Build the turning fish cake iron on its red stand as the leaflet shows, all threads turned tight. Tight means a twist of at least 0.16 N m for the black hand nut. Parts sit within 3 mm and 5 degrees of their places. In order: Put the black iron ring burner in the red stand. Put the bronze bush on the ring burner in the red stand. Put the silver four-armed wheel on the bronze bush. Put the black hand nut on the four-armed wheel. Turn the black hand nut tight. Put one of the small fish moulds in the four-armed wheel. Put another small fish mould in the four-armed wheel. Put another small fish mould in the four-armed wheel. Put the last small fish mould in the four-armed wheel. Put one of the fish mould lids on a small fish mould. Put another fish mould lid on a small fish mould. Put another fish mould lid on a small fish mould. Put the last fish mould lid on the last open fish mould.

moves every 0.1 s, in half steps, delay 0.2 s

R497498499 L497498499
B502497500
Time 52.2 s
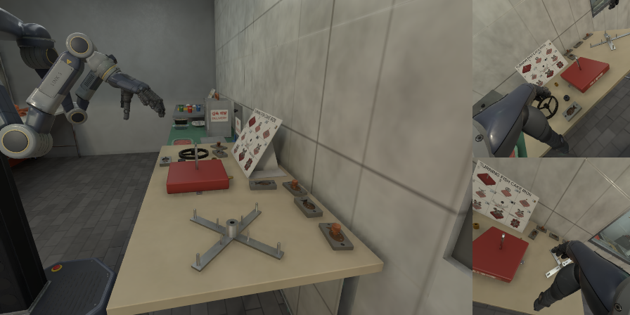C519 R427528440510599512599489505096t515488623i521606624m504606625r487607622l472604602e356541405 L373532549510599488401511505096t515512623i521394624m504394625r487393622l472396602e294544554

B507489500
B515477500
R506504490 B522467501
B527458501
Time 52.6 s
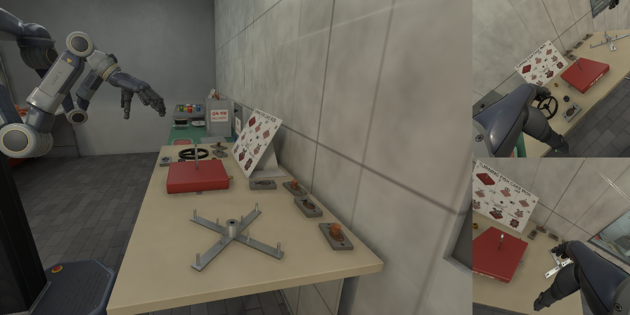C519 R428527439511599511599489505096t515488623i521606624m504606625r487607622l472604602e358541403 L374532547511599487401511505096t515512623i521394624m504394625r487393622l472396602e295544552

B531452500
B533449500
B533449501
B532450501
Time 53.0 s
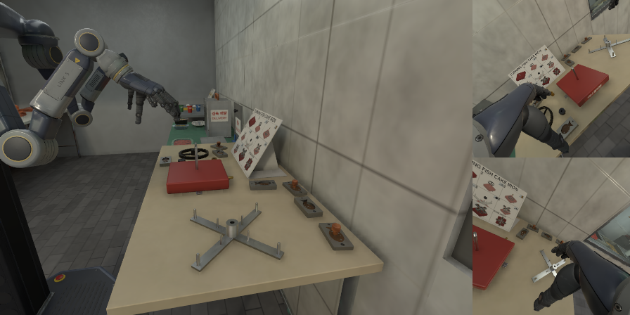C519 R445528421510599512599489505096t515488623i521606624m504606625r487607622l472604602e372541388 L391532529510599488401511505096t515512623i521394624m504394625r487393622l472396602e310544537

B529454501
B525461500
L496500500 B520470500
B513481500
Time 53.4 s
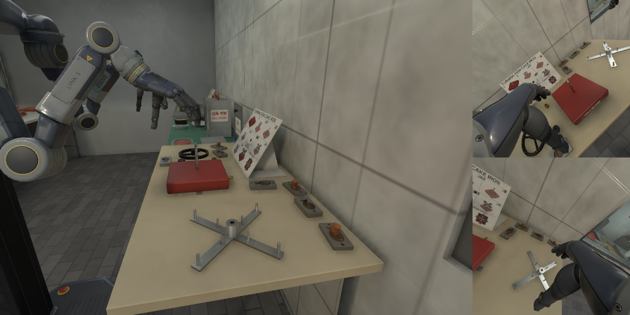C519 R463528404510599512599489505096t515488623i521606624m504606625r487607622l472604602e390541370 L408532512510599488401511505096t515512623i521394624m504394625r487393622l472396602e327544518

B505492500
hold
hold
hold
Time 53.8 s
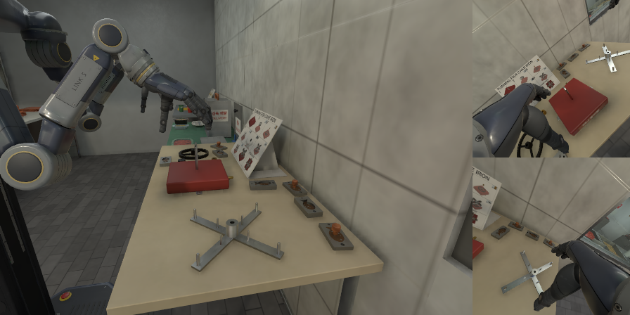C519 R469528397510599512599489505096t515488623i521606624m504606625r487607622l472604602e398541362 L414532505510599488401511505096t515512623i521394624m504394625r487393622l472396602e335544510

hold
hold
hold
hold
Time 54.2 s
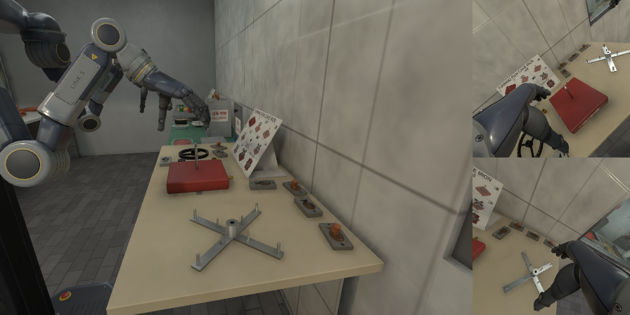C519 R468528398510599512599489505096t515488623i521606624m504606625r487607622l472604602e398541362 L414532506510599487401511505096t515512623i521394624m504394625r487393622l472396602e334544511

hold
hold
hold
Lr500501500
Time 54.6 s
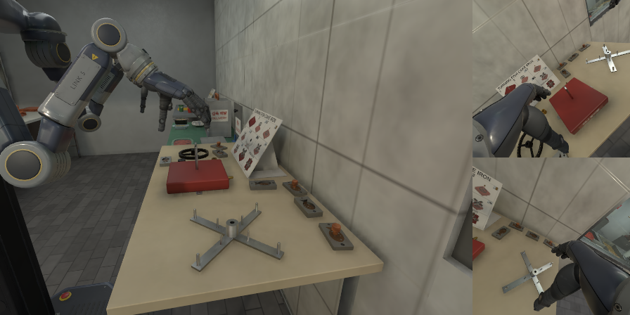C519 R468528398510599512599489505096t515488623i521606624m504606625r487607622l472604602e398541362 L414532506510599488401511505096t515512623i521394624m504394625r487393622l472396602e335544511

Li501500500m501500500r500518501l500505503
Li502500500r500547490l503533506
Li502500500m502500500r502562461l507560489
Lr503542450l507556459
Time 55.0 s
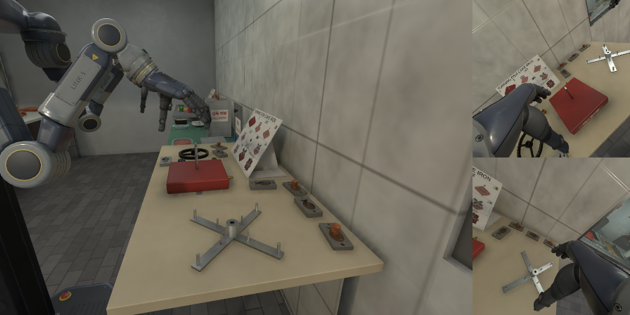C519 R468528398510599512599489505096t515488623i521606624m504606625r487607622l472604602e398541362 L414532506510599488401511505096t515512623i522395624m505394625r487406623l472400605e335544511

Lr501516459l502527455
Lr501502482l501504474
Ll500499493
Lt500497501i500506501m500503500r500500498l501499496
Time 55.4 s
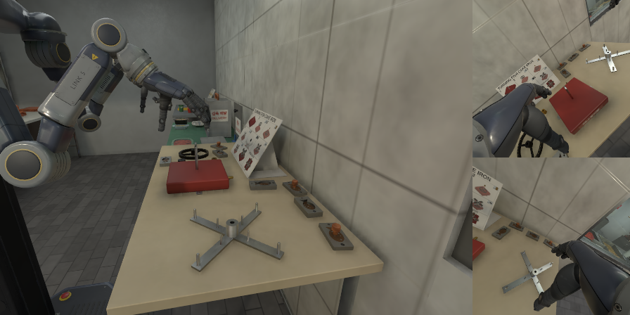C519 R468528398510599512599489505096t515488623i521606624m504606625r487607622l472604602e398541362 L414532506510599488401511505096t515512623i523394624m506394625r490460570l478462566e334544511

L499504505497496499500t500489501i500515501m500512500
L500512516494490501500t500488501i501514501m500512500
L500522528489482502500t500488500i501511500m500512500l500500499
L502528538484476500500t500489500i500511500m500512500
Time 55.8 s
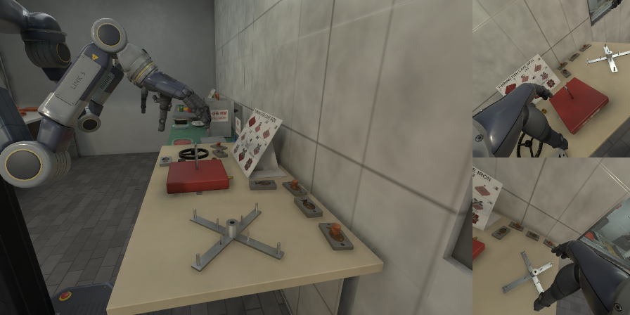C519 R468528398510599512599489505096t515488623i521606624m504606625r487607622l472604602e398541362 L414533507511598486401511502086t515505625i523406626m506402625r490460566l479461560e334545510

L502532543481472500500t500487500i500509500m500512500
L503534545480472498500t500494500i500504500m500505500
L502536543480472498500t500496500i500502500m500505500
L500536544482472497500m500501500
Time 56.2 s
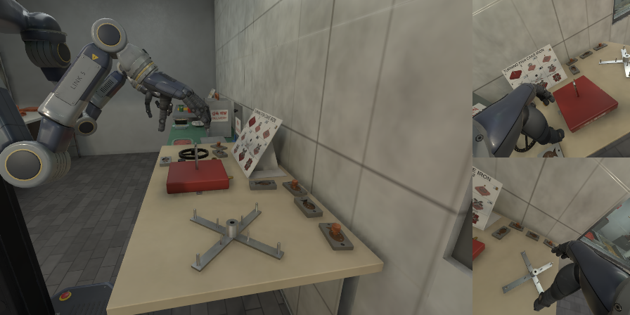C519 R468528398510599512599489505096t515488623i521606624m504606625r487607622l472604602e398541362 L415540515514596476402510483057t515490624i524419626m506417625r490460566l478461560e333547504

L501536546484470496500t500490499i499506499m500506499r500499498l501500498
L501534546483470494500t500498500i500501500m500502500r500499500l501500500
L502534543482472492500i500499500m501500500
L499536542483470491500m500498500r500500501l500500501
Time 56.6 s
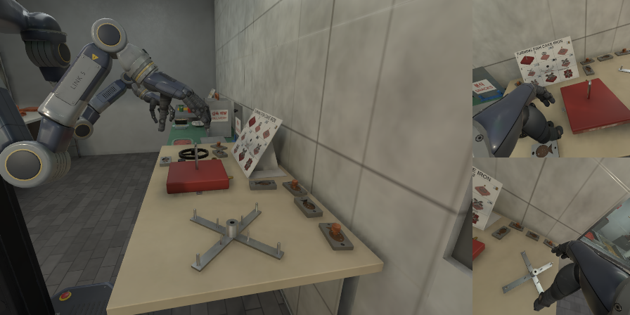C519 R468528398510599512599489505096t515488623i521606624m504606625r487607622l472604602e398541362 L416548525523591466408508461047t515484624i523422625m506421625r490460565l479461559e332550497

L500536544484470493500m500499500
L500536544486470492500
L500538544488468491500
L500540544489466493500
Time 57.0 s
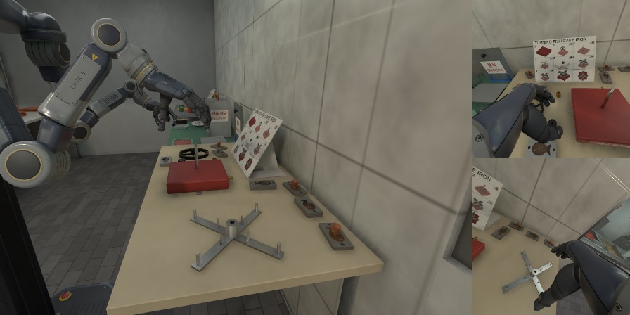C519 R468528398510599512599489505096t515488623i521606624m504606625r487607622l472604602e398541362 L417555535536585461420506441051t515486624i524420625m506420625r490460566l479461560e332552491

L501538546491466493500
L502538547494466494500
L502540547496464498500
L504540546497464499500
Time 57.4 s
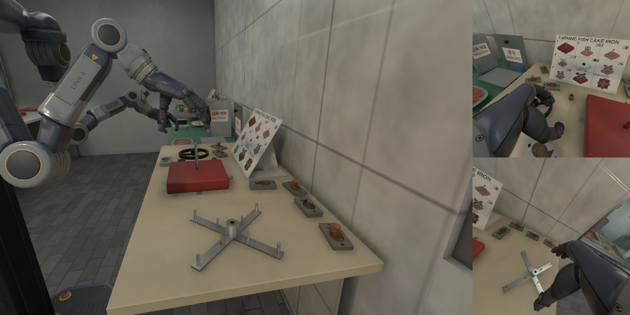C519 R468528398510599512599489505096t515488623i521606624m504606625r487607622l472604602e398541362 L418564545550579465437505422051t515486624i524420625m506420625r490460566l479461560e332553486

L504540546497464499500
L504540546500464500500
L502538547501462502500
L504538546498462501500
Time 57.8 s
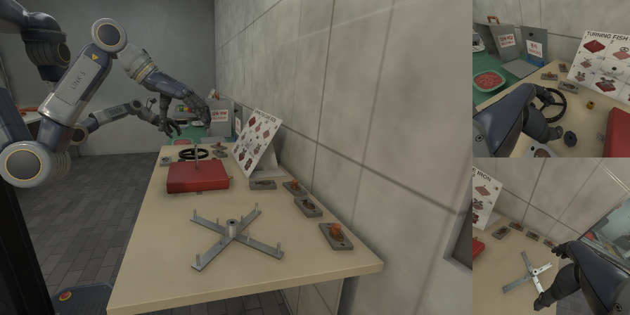C519 R468528398510599512599489505096t515488623i521606624m504606625r487607622l472604602e398541362 L420573556558578477460503408051t515486624i524420625m506420625r490460566l479461560e333553484

L504538546498464501500e503496521
L504540546498464501500e505496525
L504538546498464501500
L507534543498466501500
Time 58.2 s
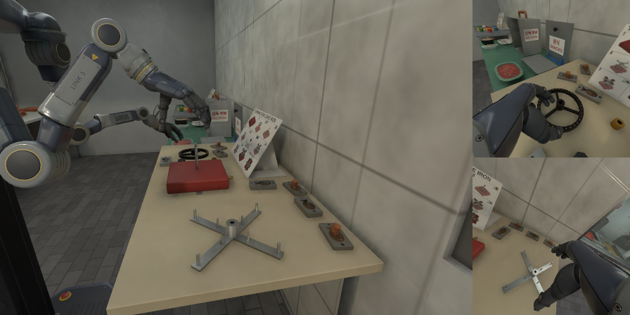C519 R468528398510599512599489505096t515488623i521606624m504606625r487607622l472604602e398541362 L421582568561579493487501401051t515486624i524420625m506420625r490460566l479461560e334553486

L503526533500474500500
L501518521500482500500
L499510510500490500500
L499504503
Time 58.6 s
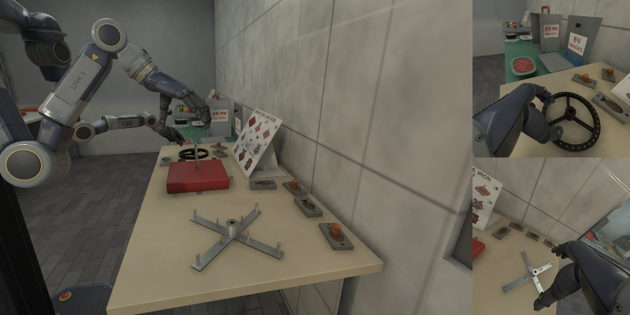C519 R468528398510599512599489505096t515488623i521606624m504606625r487607622l472604602e398541362 L423590577561579505509500400051t515486624i524420625m506420625r490460566l479461560e337552491

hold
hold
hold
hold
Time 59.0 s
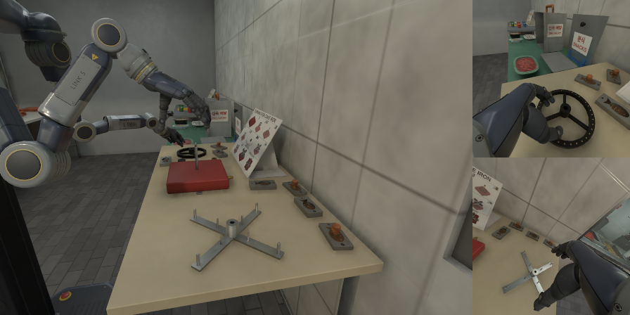C519 R468528398510599512599489505096t515488623i521606624m504606625r487607622l472604602e398541362 L423591578561579507512500401051t515486624i524420625m506420625r490460566l479461560e338552492

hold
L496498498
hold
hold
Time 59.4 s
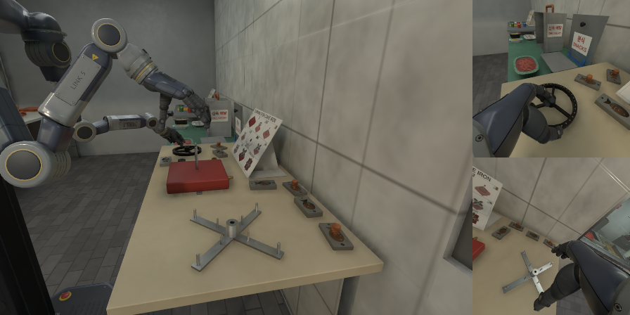C519 R468528398510599512599489505096t515488623i521606624m504606625r487607622l472604602e398541362 L423591578561579507511500401051t515486624i524420625m506420625r490460566l479461560e338552492

hold
L496498516
L495500538
L495504559500498500500
L494512569
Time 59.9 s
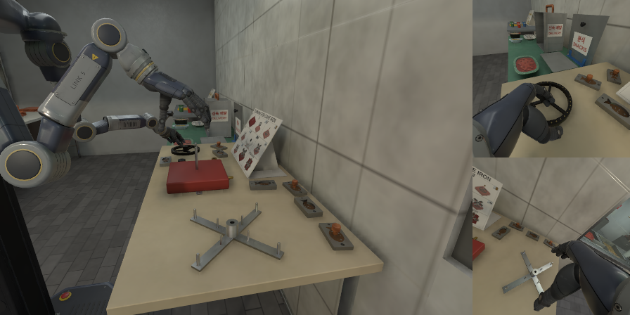C519 R468528398510599512599489505096t515488623i521606624m504606625r487607622l472604602e398541362 L422591579561579507511500401051t515486624i524420625m506420625r490460566l479461560e338552493

L498528564
L503544552502500499500t500496500i500504500m500504500
L505546527t500488500i500512500m500512500
L504536507t500488500i500512500m500512500
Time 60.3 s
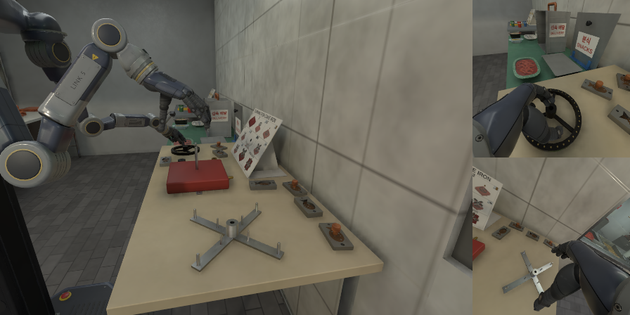C519 R468528398510599512599489505096t515488623i521606624m504606625r487607622l472604602e398541362 L422594593561579507512499401051t515486624i524420625m506420625r490460566l479461560e341548504

L504520495t500489500i500512500m500498500
Lt500489500i500499500e501496506
L500502493t500499499i499503499m500504499
Lt501493497i499508498m500512498r500500498l500500498
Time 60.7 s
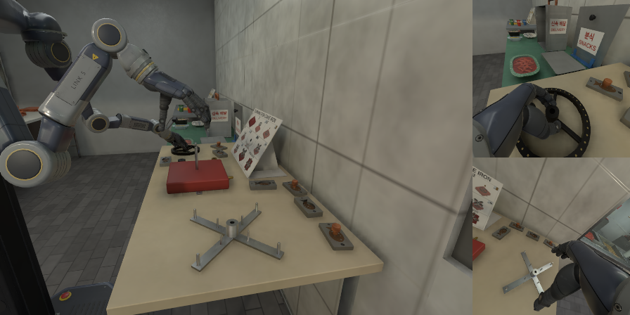C519 R468528398510599512599489505096t515488623i521606624m504606625r487607622l472604602e398541362 L423602597561579508512500401030t515474625i524430626m506427626r490460566l479461560e345545508

Lt502485494i498513497m500515497r500500497
Lt502481493i498513496m499514496r500500497l501500497
L499498494t502479492i498513496m499514495r500500497
Lt502476491i499513496m499515495r500500497l501499498
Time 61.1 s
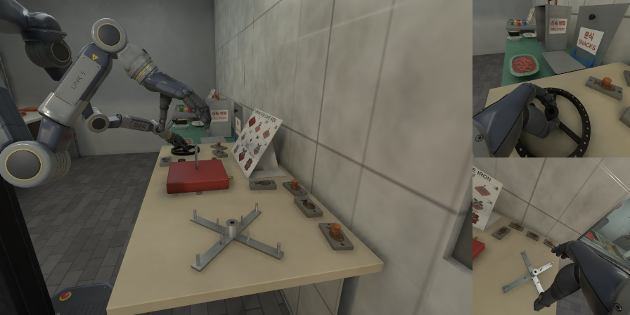C519 R468528398510599512599489505096t515488623i521606624m504606625r487607622l472604602e398541362 L423603597561579508512500401024t516469623i524433625m507429625r490460564l478461558e344545509

Lr500500497l501500498
Lr500500497l500500498
L499496494i498513496l500500498
L499486494m500514495r500499497l500500498
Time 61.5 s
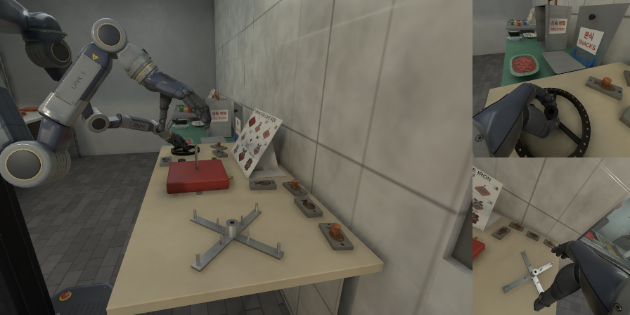C519 R468528398510599512599489505096t515488623i521606624m504606625r487607622l472604602e398541362 L423603597561579508512500401022t516469623i524433625m506429625r490460561l479460555e344545509

L499474494
L502454487500502500500t502477490r500499498l500499498
L504440475500504500500t502474489i499511497m500517494
L508438451500506500500t501490496i499507499m500513496r500499499
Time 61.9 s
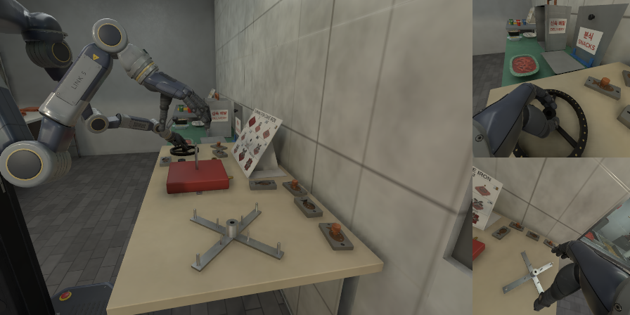C519 R468528398510599512599489505096t515488623i521606624m504606625r487607622l472604602e398541362 L424600596561579508512500401010t516462621i523442623m506431625r490459558l479460553e344545508

L514432441501508502500i499509498m500506499r500499499l500499499
L513444448499508503500t499518508i501494502m501492505r500499501l500500501
L507472473t499512506i501496501m500494504r500501509l501502508
Lt500500501i499502500m500501501r500501507l501502506
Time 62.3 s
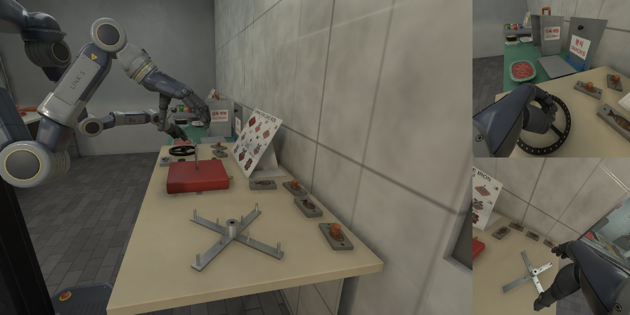C519 R468528398510599512599489505096t515488623i521606624m504606625r487607622l472604602e398541362 L426586586561579505508501400000t516451618i523444623m506445621r490458556l478459551e341548502

Lt500504502i500498501m500499501r500501507l500501506
Lt500506502i500498501m500500501r500500502l500500502
Lt499507502i501498501r500500502
L494498501t500509500i500494500m500494500
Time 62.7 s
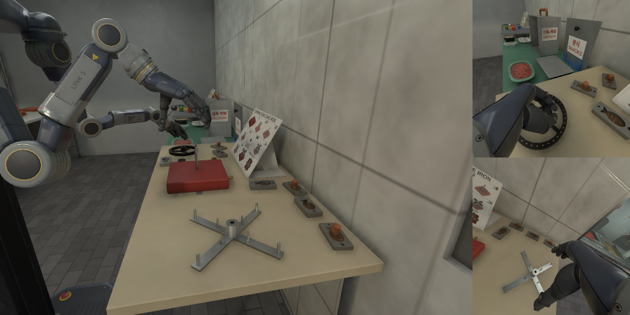C519 R468528398510599512599489505096t515488623i521606624m504606625r487607622l472604602e398541362 L427584584560580504506500400005t516461623i523441625m506441624r490460565l479461559e340549501

L482502508500504500500t500515500i500486500m500486500
L465506516500510500500t500520500i500481500m500481500
L445512528499514498500
L429516537501518497500
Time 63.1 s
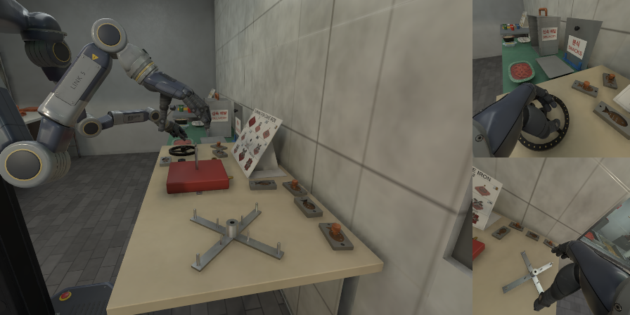C519 R468528398510599512599489505096t515488623i521606624m504606625r487607622l472604602e398541362 L424585586560580503504500400030t515475624i523430625m506430625r490459566l479461559e340549501

L424516540502520499500
L432512538500518500500
L449508528499512498500
L467506515501508497500
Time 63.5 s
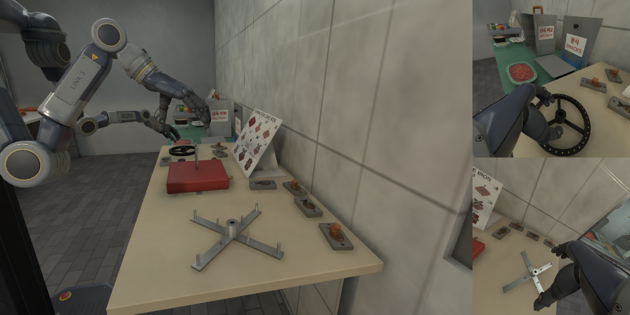C519 R468528398510599512599489505096t515488623i521606624m504606625r487607622l472604602e398541362 L410588594561579495491500400051t515486624i524420625m506420625r490459566l479461559e333548503

L484504505
L496502500
hold
hold
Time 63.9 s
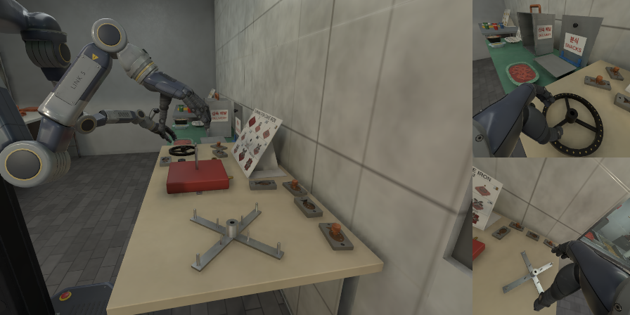C519 R468528398510599512599489505096t515488623i521606624m504606625r487607622l472604602e398541362 L404590597561578491486500401052t515487624i524420625m506420625r490459566l479461559e330546507

L517508497
L537520496
L558534496499500503500
L566546493t500495500i500504500m500504500e534482533
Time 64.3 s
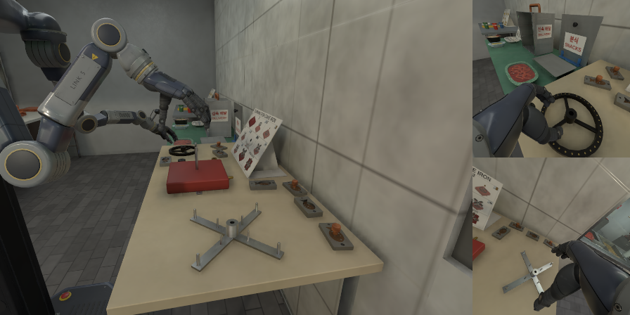C519 R468528398510599512599489505096t515488623i521606624m504606625r487607622l472604602e398541362 L406592597561578491486500401052t515487624i524420625m506420625r490459566l479461559e331546507

L550546494t500487500i500512500m500512500
L526536496i500512500m500512500
L510518497t500489500i500512500m500512500
Lt500490500i500511500m500510500
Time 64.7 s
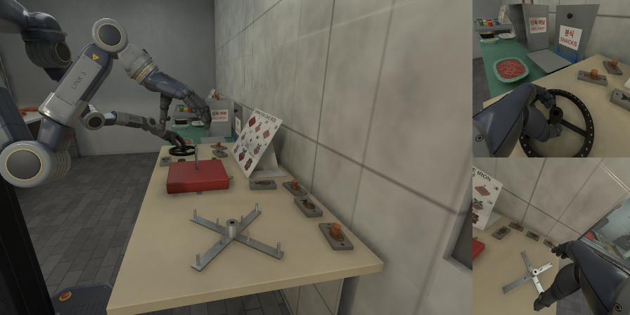C519 R468528398510599512599489505096t515488623i521606624m504606625r487607622l472604602e398541362 L418602596560579491486499401036t515479624i524428625m506428625r490459566l479461559e337543513

L498500497t500501500i500501500m500501500
Lt501490497i499505498m500504497r500500499l500500499
Lt502478492i498510496m500509495r500500497l500500497
Lt503470489i498515495m499514494l501500497
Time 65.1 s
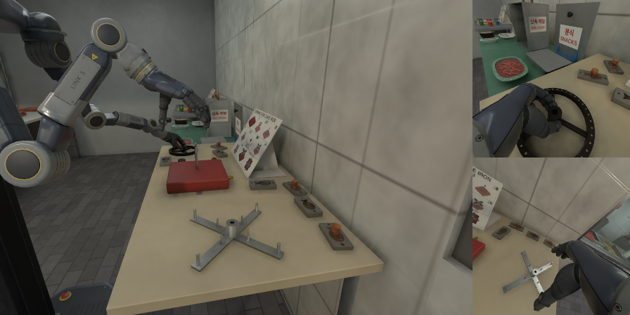C519 R468528398510599512599489505096t515488623i521606624m504606625r487607622l472604602e398541362 L419603596561579491486500401026t515475625i524434626m506433626r490459566l479461559e339542514

Lt503472489r500500497
Lt503471489i498517494m500515494r500500497l501499498
Ll500500498
Lr499500497l500500498
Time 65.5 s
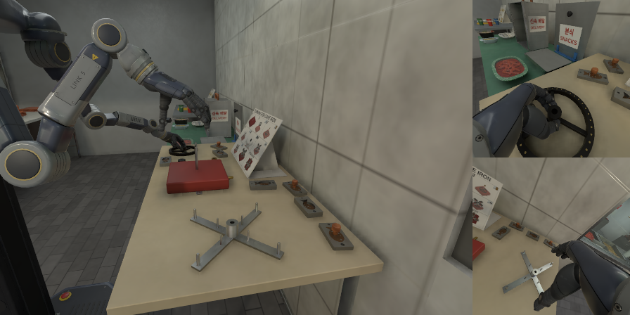C519 R468528398510599512599489505096t515488623i521606624m504606625r487607622l472604602e398541362 L419603596560579491486500401023t515472624i524434625m505434625r491459562l479461556e339542514

L501494497m499514495l500500498
L501484497r500499497l500499498
L501472495502502499500
L504452484502504499500
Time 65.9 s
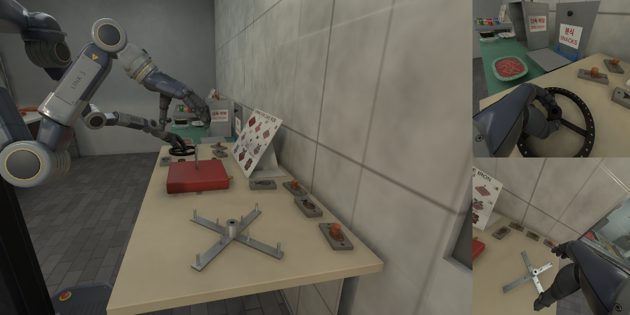C519 R468528398510599512599489505096t515488623i521606624m504606625r487607622l472604602e398541362 L419603596560579491486499401023t515472624i525434625m506435625r490460559l479460553e339542514

L508434470502504499500r500499498l500499499
L512428449502506499500
L516420433502508499500t509471489m499516493l500499499
L521420425500510500500
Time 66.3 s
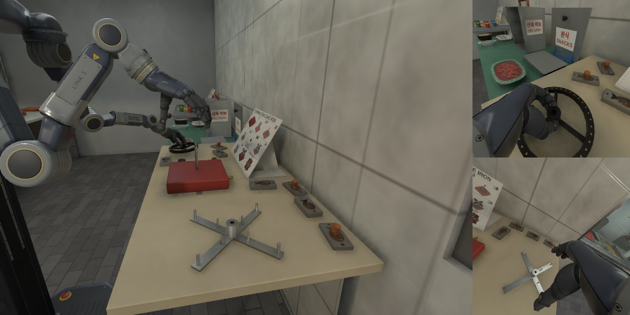C519 R468528398510599512599489505096t515488623i521606624m504606625r487607622l472604602e398541362 L421595591559580490483499401022t511472624i525435625m506434626r490458557l478459552e337544510

L523424426500510500500
L524428423500510500500
L523426421502512499500t509471489i496516495r499499499e497508479
L524428418503512501500e498506485
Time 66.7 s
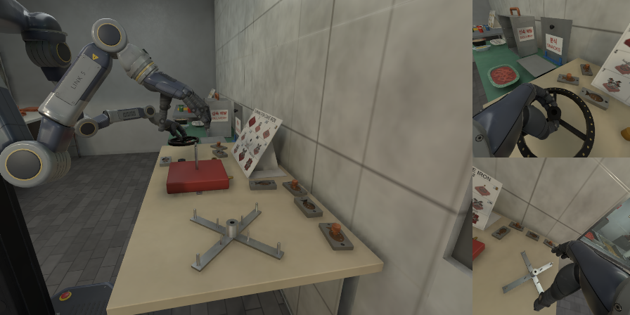C519 R468528398510599512599489505096t515488623i521606624m504606625r487607622l472604602e398541362 L425580575558580486477499403022t513472624i525435625m505435625r490458556l478458551e335549501

L524430418501512502500e502504487
L526434415500512500500e506504490
L527440412500512500500m501513494e507502491
L528448409500512500500e508502493
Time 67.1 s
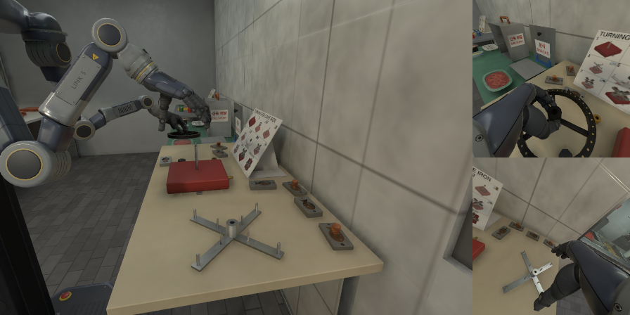C519 R468528398510599512599489505096t515488623i521606624m504606625r487607622l472604602e398541362 L431567558555581482470500405022t516473624i523434626m505436625r490457556l478458551e335551495

L527452408501514502500e507502496
L527460405501514502500t504470488i498517494e508502498
L529464404500512500500e510500501
L528472402500512500500e511500503
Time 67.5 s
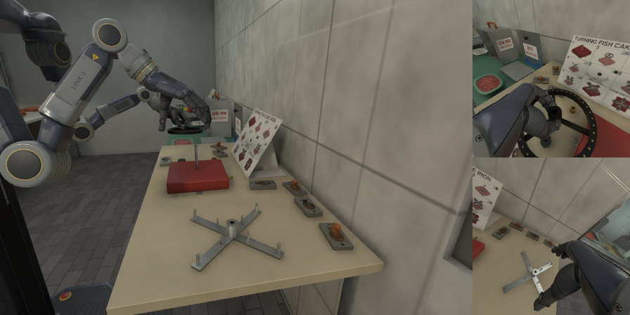C519 R468528398510599512599489505096t515488623i521606624m504606625r487607622l472604602e398541362 L437558538552582478461500408023t517473624i523434626m506436625r490457556l478458551e336551493

L528476402501514502500
L528480402501514502500
L527480405501512502500
L523482414501512502500
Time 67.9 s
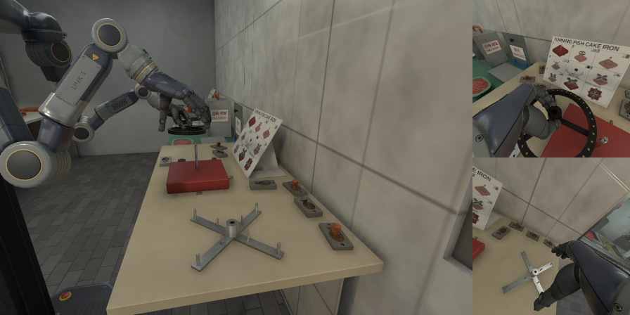C519 R468528398510599512599489505096t515488623i521606624m504606625r487607622l472604602e398541362 L444554517549583474453500412022t516473624i523434626m506436625r490457556l478458551e339552492

L518484429500510500500
L512488446500508500500t503470488
L507488465e513494513
L501492486e506496510
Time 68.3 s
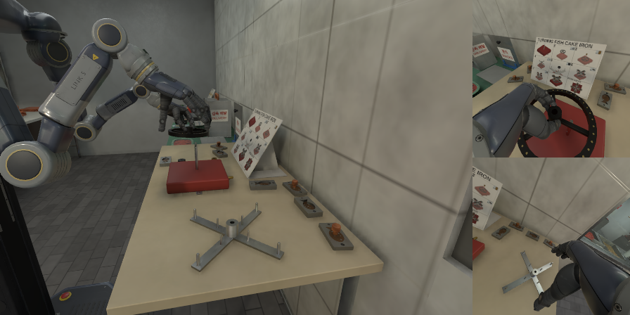C519 R468528398510599512599489505096t515488623i521606624m504606625r487607622l472604602e398541362 L449552499546584470446500416022t516473624i523434626m506436625r490457556l478458551e343551494

L497498495e500500504
Le499500503
hold
hold
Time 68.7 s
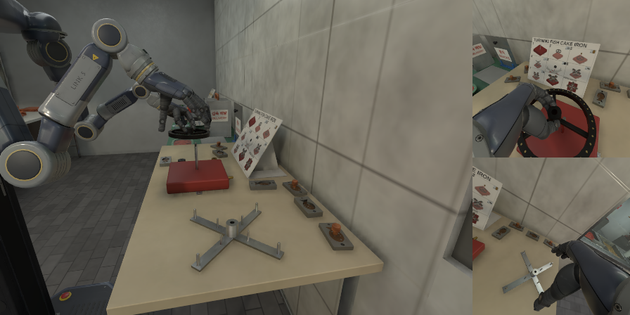C519 R468528398510599512599489505096t515488623i521606624m504606625r487607622l472604602e398541362 L450552496545584470445500416022t514472624i523434626m506435625r490457556l478458551e345550495

hold
hold
hold
L496492500
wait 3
L501500495501500497500
L510506489502498496500
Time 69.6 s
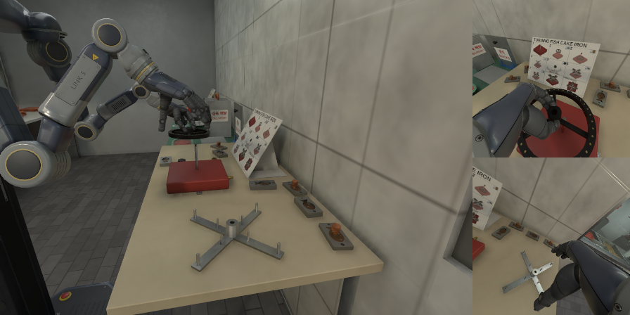C519 R468528398510599512599489505096t515488623i521606624m504606625r487607622l472604602e398541362 L450552496545584470445500416022t514472624i523434626m506435625r490457556l478458551e345550495

L516512484505496497500
L520514483507496496500t506471489
L519512484505496497500
L512506488502496496500
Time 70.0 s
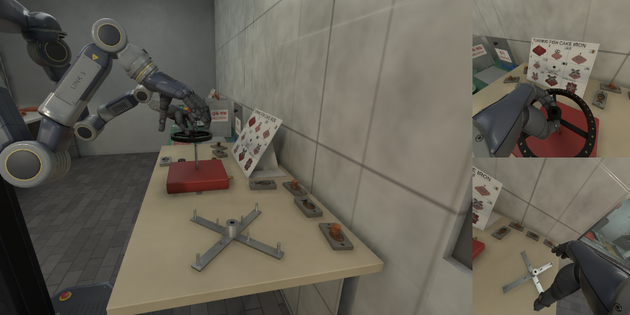C519 R468528398510599512599489505096t515488623i521606624m504606625r487607622l472604602e398541362 L454555494547584473447503415022t514472624i523434626m506435625r490457556l478458551e345550494

L503498493
L496494498502500499500
hold
hold
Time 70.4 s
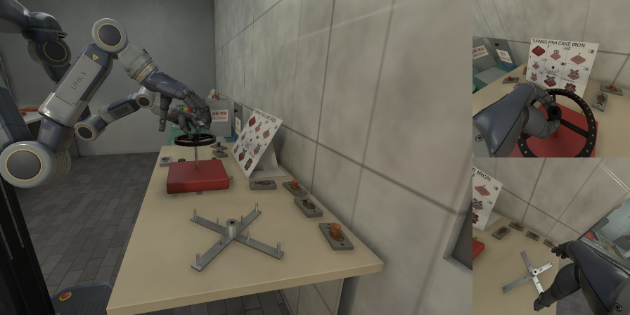C519 R468528398510599512599489505096t515488623i521606624m504606625r487607622l472604602e398541362 L457557492549583476448505414022t515472624i523434626m506436625r490457556l478458551e346550494

L497494499
L497498499500502500500
L496500500500504500500
L496502500
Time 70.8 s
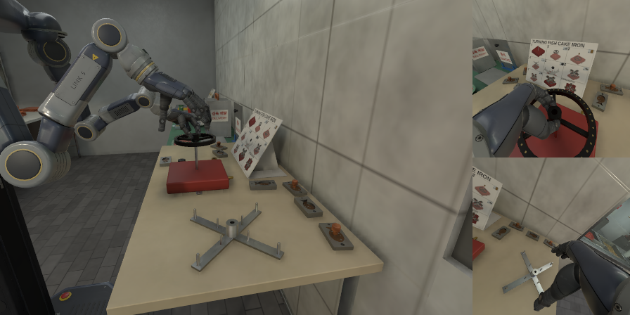C519 R468528398510599512599489505096t515488623i521606624m504606625r487607622l472604602e398541362 L457557492549584476448506415022t515472624i523434626m506436625r490457556l478458551e347550494

L496502500
L496504500
L496502500
L496502500
